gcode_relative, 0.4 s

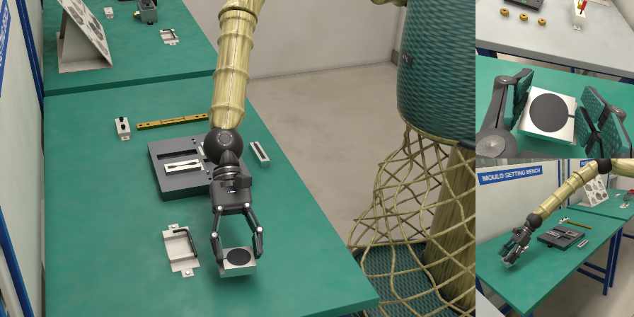R 727 443 82, 0 82 -58, 100 -1 -1, 65. Camera 872 1239 852, -15 -82 -56, -98 18 0

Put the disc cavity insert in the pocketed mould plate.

G91 G1 X-4.9 Y-74.0 Z17.7 A-1.1 B-0.9 C1.3 S55.3
